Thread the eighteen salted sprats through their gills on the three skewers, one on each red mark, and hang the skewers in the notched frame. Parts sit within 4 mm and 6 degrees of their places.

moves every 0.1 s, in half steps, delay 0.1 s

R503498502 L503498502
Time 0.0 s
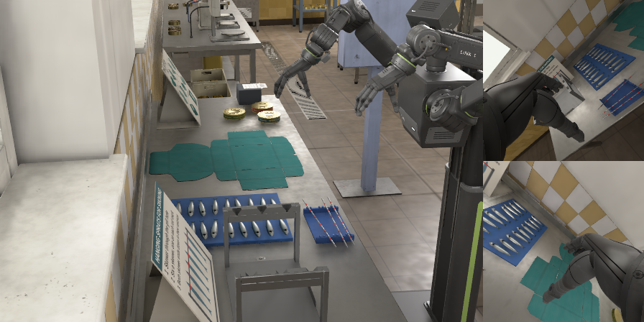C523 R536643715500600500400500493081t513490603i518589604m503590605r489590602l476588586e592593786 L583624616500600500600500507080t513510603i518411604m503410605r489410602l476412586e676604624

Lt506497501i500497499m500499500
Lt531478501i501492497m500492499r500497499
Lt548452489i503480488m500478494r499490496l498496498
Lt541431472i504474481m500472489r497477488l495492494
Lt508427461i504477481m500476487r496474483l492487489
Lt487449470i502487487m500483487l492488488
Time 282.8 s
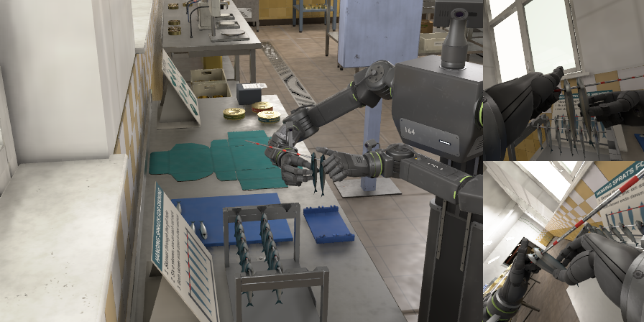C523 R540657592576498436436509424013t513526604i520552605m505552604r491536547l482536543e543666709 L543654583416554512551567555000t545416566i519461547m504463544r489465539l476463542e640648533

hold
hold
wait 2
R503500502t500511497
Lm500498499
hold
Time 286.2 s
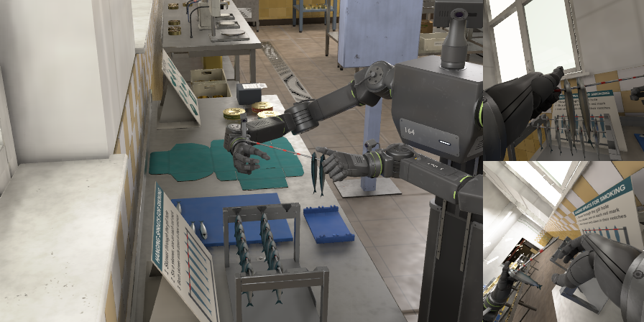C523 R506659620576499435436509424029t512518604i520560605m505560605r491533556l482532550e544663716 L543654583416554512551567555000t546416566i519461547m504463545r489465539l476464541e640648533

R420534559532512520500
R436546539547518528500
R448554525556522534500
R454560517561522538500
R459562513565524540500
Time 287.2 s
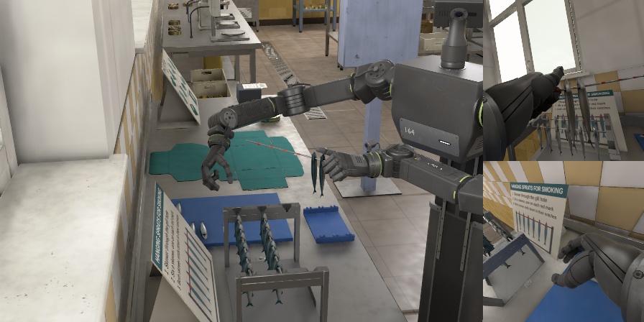C523 R481683633545571446413521455029t512518604i520560605m505560605r491533556l482532550e538649719 L543654583416554512551567555000t546416566i519461547m504463545r489465539l476464541e640648533

R461564504563522542500
R462566503565522543500
R462566503566524541500
R463568501560522540500e484518433
R468570500552520534500
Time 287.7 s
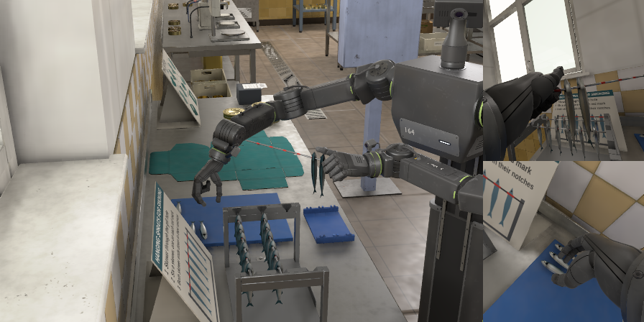C523 R472698635515597479403510477029t512518604i520560605m505560605r491533556l482532550e534649712 L543654583416554512551567555000t546416566i519461547m504463545r489465539l476464541e640648533

R478568500539514525500
R490558500523510516500
R497542500513504509500
R502524501
hold
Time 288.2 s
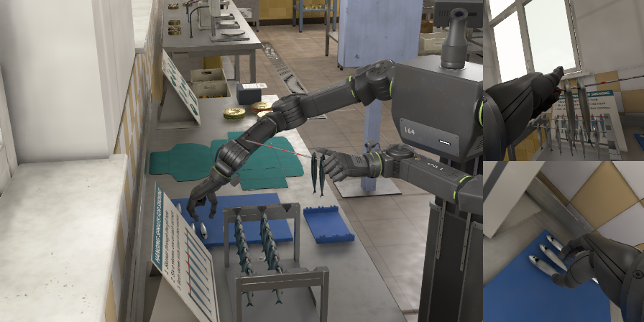C523 R467710636501600499401501486029t512518604i520560605m505560605r491533556l482532550e533653702 L543654583416554512551567555000t546416566i519461547m504463545r489465539l476464541e640648533

hold
hold
hold
R503512502t500503500i500498500m500498500
R502524504t501503500i500499500m500499500r500500499
R502536504500498500500t501508499i499497500m500497500r500500498l500501499
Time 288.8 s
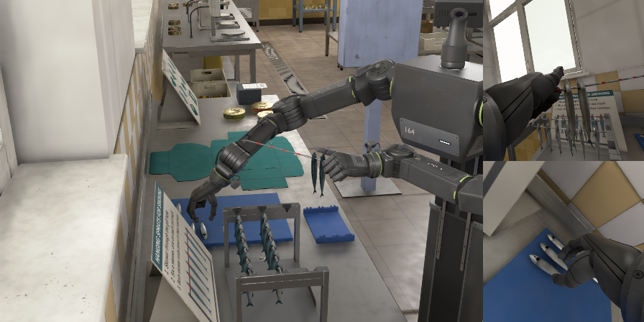C523 R467712636500600500401500486027t512520604i520559605m505559605r491533556l482532550e534654701 L543654583416554512551567555000t546416566i519461547m504463545r489465539l476464541e640648533

R502542504t501500500i499500500m500501500r500501500l500501500
R502536504t500504500i500498500m500498500r500501500
R503526502t500498500r500500501l500500501
Rt500503500
Rt500498500
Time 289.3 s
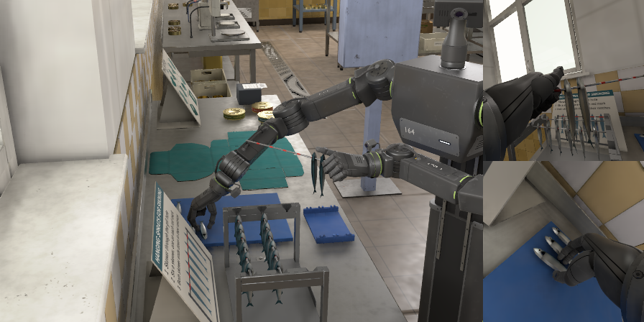C523 R467718636500600500401500485021t513524604i520557605m505557605r491534555l482533550e534657700 L543654583416554512551567555000t546416566i519461547m504463545r489465539l476464541e640648533

hold
Rm501501501
hold
hold
Rt500504500i500496500m500495500
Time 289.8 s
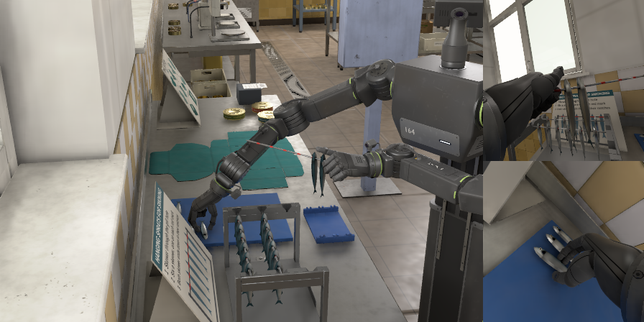C523 R467719637500600500401500485022t513522604i520557605m505557605r491534556l482533550e535657700 L543654583416554512551567555000t546416566i519461547m504463545r489465539l476464541e640648533

hold
Rt500504500i500495500m500495500
Rt500499500i500495500m500499500
Rt500502499i500499499m500499499
Rt500507498i499498499m500497499r500500498l500500499
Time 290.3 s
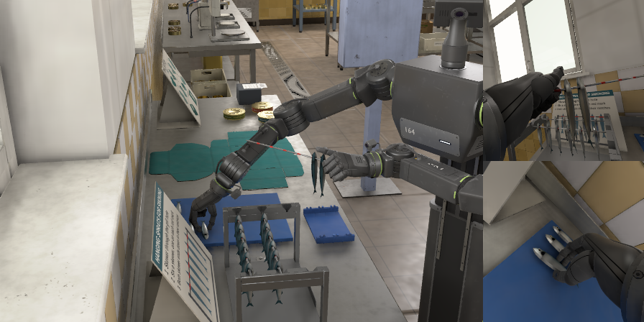C523 R467719637500600500401500485016t513524605i520553606m505552605r491534556l482533550e534657700 L543654583416554512551567555000t546416566i519461547m504463545r489465539l476464541e640648533

Rt501513497i499496499m500495498l500500498
Ri499496499r500500497l501500498
Ri499495498m499494498l501501498
Ri499494498r500500498l501501498
Rr500500498l500500498
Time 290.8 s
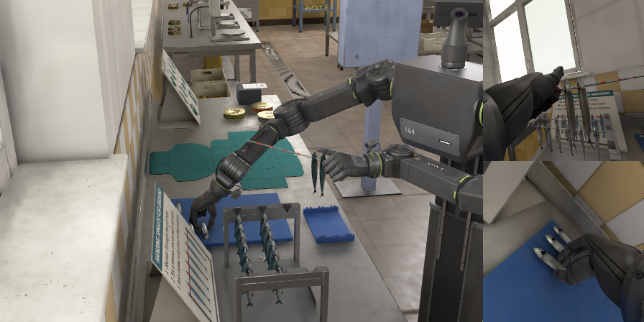C523 R467719636500600500401500485013t513526604i520553605m506552605r492534553l482533548e535657700 L543654583416554512551567555000t546416566i519461547m504463545r489465539l476464541e640648533

R502500501r500500498l500500498
R502498501
R502494501r500500498l500500498
R502478501
R503452500500500497500
R507428500495500489500r500501498l500501499
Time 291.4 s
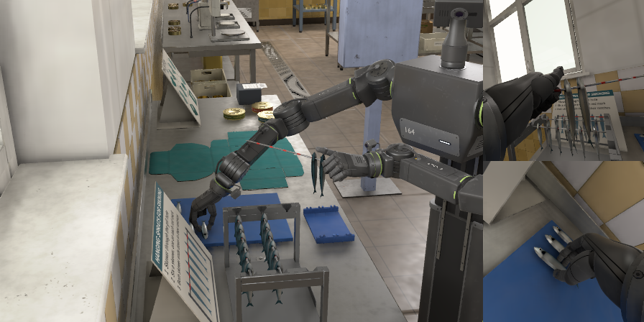C523 R467718637500600500401500485013t513526604i519552605m505551605r492534549l482534544e534657700 L543654583416554512551567555000t546416566i519461547m504463545r489465539l476464541e640648533

R510412500492498477500
R516408501486496461500
R522412500478494448500
R524416500469490439500e485462497
R526420498461488436500e486466492
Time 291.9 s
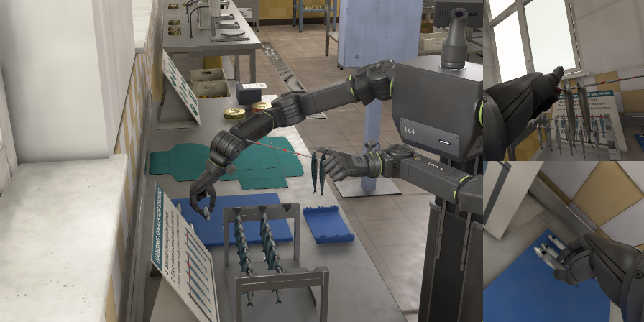C523 R469703637518598494403516483013t513526604i519552605m505551605r492534548l482535543e532651703 L543654583416554512551567555000t546416566i519461547m504463545r489465539l476464541e640648533

R527422499455486439500e486468492
R530422499450484443500e489470495
R530424499446484448500e491468499
R529426501440484453500e493474503
R528428502437486458500e497480508
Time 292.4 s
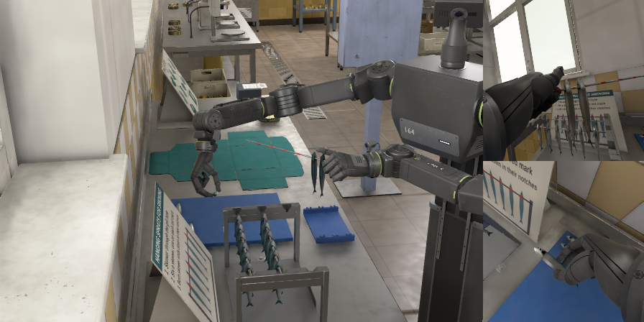C523 R476687636559575469420547462013t513526604i519552605m505551605r492535548l482535543e530643703 L543654583416554512551567555000t546416566i519461547m504463545r489465539l476464541e640648533

R528428502432488465500
R529430501429490470500
R529432501425492475500
R530434502423494481500t500511497i500495499r500501499
R530438502423496485500
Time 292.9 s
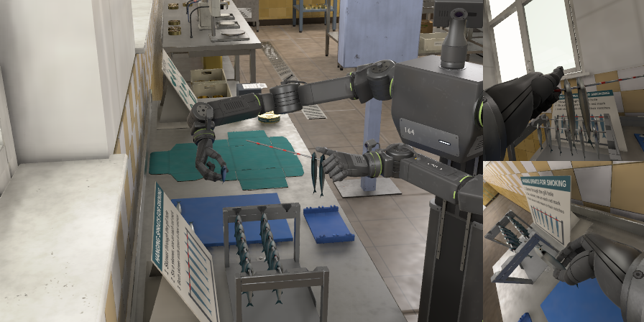C523 R482674635575543450434542437013t513526604i519552605m505551605r492535548l482535543e531644706 L543654583416554512551567555000t546416566i519461547m504463545r489465539l476464541e640648533

R532440500423500488500
R533442498425502492500
R537450492436504494500
R543462481450504494500
R543474477466504496500e526544511
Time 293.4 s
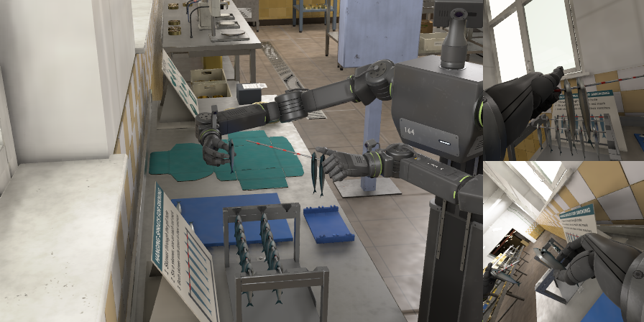C523 R488661634578509437437511423013t512526604i520552605m505551605r492535547l482535543e536652712 L543654583416554512551567555000t546416566i519461547m504463545r489465539l476464541e640648533

R539486476e521536505
R530492482e514526500
R518496488
hold
hold
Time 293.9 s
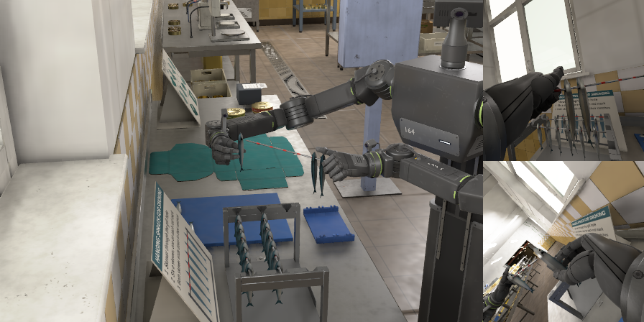C523 R494658630576498436436501424013t512526604i520552605m505551605r492535547l482535543e540659714 L543654583416554512551567555000t546416566i519461547m504463545r489465539l476464541e640648533

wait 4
R506498499
hold
hold
hold
R508498499
R511500498
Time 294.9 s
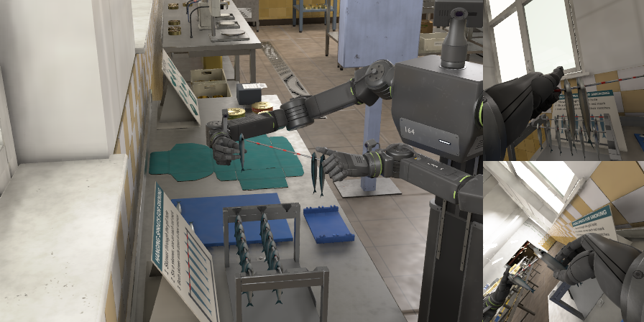C523 R494658630577498436436500423013t512526604i520552605m505551605r492535547l482535543e540659714 L543654583416554512551567555000t546416566i519461547m504463545r489465539l476464541e640648533

R512500496e506512499
R511500498e506516495
R511500498
R511498495
R517498490
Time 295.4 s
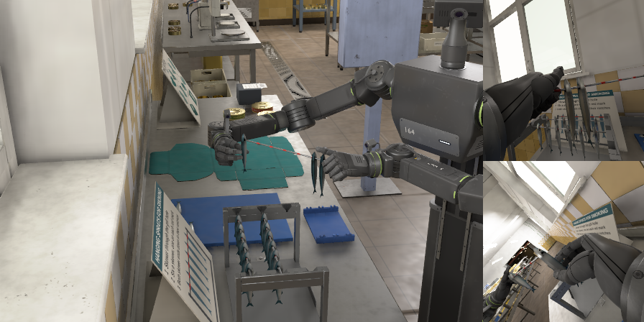C523 R496658629577498436436500423013t512526604i520552605m505551605r492535547l482535543e541661714 L543654583416554512551567555000t546416566i519461547m504463545r489465539l476464541e640648533

R527498479e508514499
R549496461e516524501
R573496441501500498500e519526504
R594494424504502498500e520524507
R608494415505502496500e517520504
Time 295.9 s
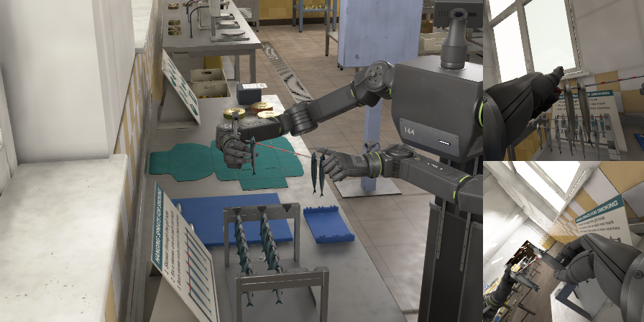C523 R504658622576498436436501424013t512526604i520552605m505551605r492535547l482535543e543664715 L543654583416554512551567555000t546416566i519461547m504463545r489465539l476464541e640648533

R615494409503502495500e511516498
R616494408503500495500
R604496417503500495500
R590496431
R564498450
